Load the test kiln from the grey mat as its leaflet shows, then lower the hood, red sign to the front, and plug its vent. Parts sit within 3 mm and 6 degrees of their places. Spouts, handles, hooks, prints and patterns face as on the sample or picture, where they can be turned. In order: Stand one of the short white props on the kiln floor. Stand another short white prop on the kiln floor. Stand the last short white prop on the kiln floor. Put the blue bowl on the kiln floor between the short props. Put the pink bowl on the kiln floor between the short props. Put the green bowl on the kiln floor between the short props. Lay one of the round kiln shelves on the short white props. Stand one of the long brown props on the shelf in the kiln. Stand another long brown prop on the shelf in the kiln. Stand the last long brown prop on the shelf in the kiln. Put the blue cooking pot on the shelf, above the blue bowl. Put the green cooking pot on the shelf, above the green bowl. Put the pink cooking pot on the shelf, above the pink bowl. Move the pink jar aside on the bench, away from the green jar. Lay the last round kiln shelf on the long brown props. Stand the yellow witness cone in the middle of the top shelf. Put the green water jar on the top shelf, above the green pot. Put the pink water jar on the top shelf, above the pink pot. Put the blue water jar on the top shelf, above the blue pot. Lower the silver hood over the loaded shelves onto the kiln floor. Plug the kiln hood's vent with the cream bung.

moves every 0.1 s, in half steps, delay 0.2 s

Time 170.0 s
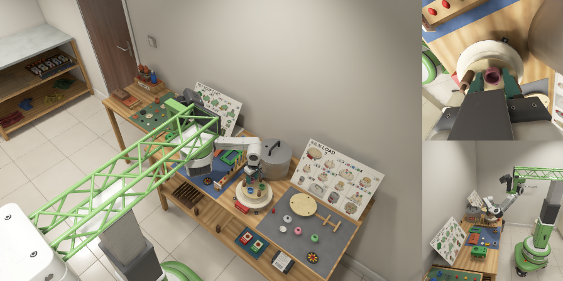C545 R547845515500600500579500562044e468793542

R512426484500534500500e538422542
R520438474500536500507e548438530
R532458462500536500500e560466515
R540478452500536500500e570484505
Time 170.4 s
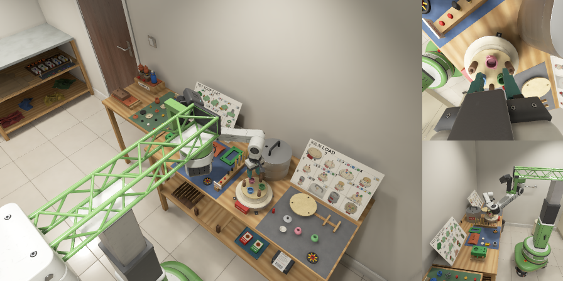C545 R549830512500600500591500542044e476780549

R551500440500536500500e584496495
R557516431500536500500e590506487
R561528425500536500500e596512477
R563534425500536500500e596514469
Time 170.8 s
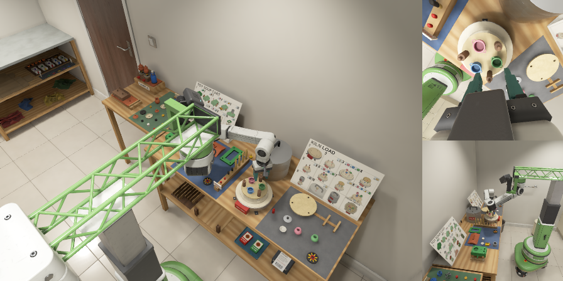C545 R560829500500600500599500516051e493779548

R563538423500534500500e594514463
R563538423500534500500e590512459
R563536423500534500500e588510453
R565536425498534498500e582508449
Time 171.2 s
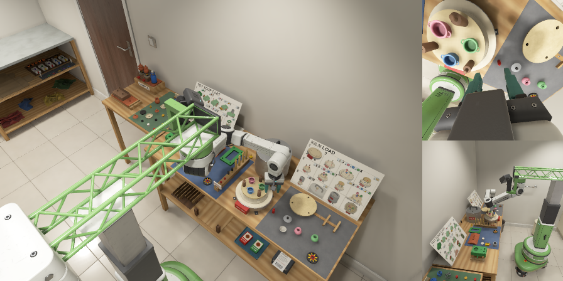C545 R573837483499600501599501489051e514781540

R563536425498534498500e579508445
R563536425500534498500e577508439
R563536423500530498500e575506433
R563538425500528500500e569506429
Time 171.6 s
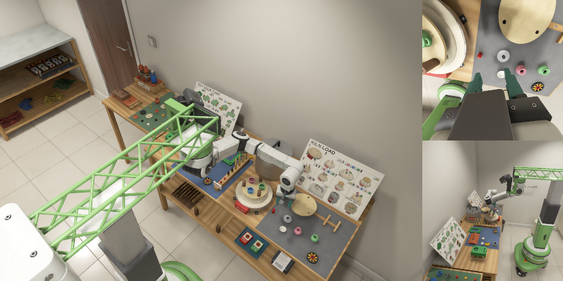C545 R587845466500600500593500464051e532783528

R561544429500530500500e561508429
R555548437500532498500e551510430
R538544454500530498500e533510448
R522540474500528498500e516508466
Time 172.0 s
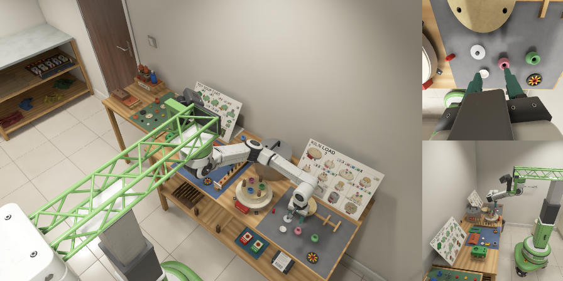C545 R600854450499600501583501444051e546785512

R510536490498518498500e504510484
R502532496498508500500
R500520500500502500500
hold
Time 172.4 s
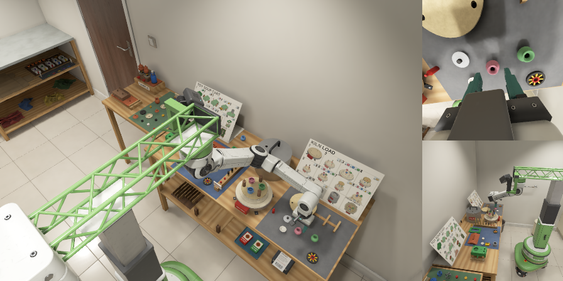C545 R603863447499600500574501433051e548787506

hold
hold
hold
R500512502
R500526502
